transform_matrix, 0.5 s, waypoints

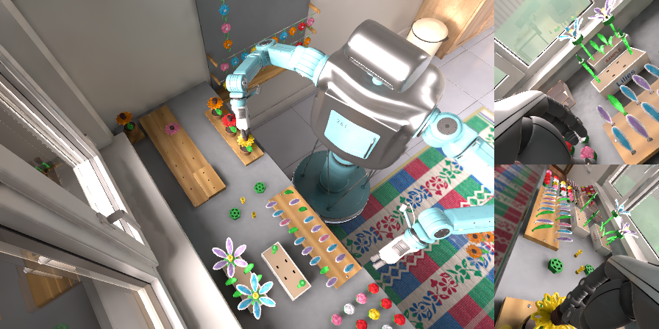R 340 -365 161, 0 0 -100, 74 68 0, 0, tips 15 42 124, 24 49 125, 7 49 125. L 470 312 202, 0 0 -100, -97 25 0, 28, tips 15 -25 124, 24 -68 126, 6 -68 125. Base. Camera 880 120 1248, -35 -31 -88, -62 78 -3
right matrix: -0.677 0.736 -0.001 0.340 0.736 0.677 0.001 -0.365 0.002 0.000 -1.000 0.161; gripper: 0.000; thumb: 0.015 0.042 0.124; index: 0.024 0.049 0.125; middle: 0.007 0.049 0.125
left matrix: -0.247 -0.969 0.000 0.470 -0.969 0.247 -0.002 0.312 0.002 0.000 -1.000 0.202; gripper: 0.028; thumb: 0.015 -0.025 0.124; index: 0.024 -0.068 0.126; middle: 0.006 -0.068 0.125
base: 0.000 0.000 0.000

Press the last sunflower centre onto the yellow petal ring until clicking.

right matrix: -0.674 0.739 -0.001 0.339 0.739 0.674 0.004 -0.366 0.004 0.002 -1.000 0.168; thumb: 0.017 0.053 0.120; index: 0.022 0.046 0.123; middle: 0.006 0.046 0.124
left matrix: -0.257 -0.966 -0.001 0.471 -0.966 0.257 0.000 0.311 0.000 0.001 -1.000 0.202; thumb: 0.015 -0.025 0.125; middle: 0.006 -0.069 0.125
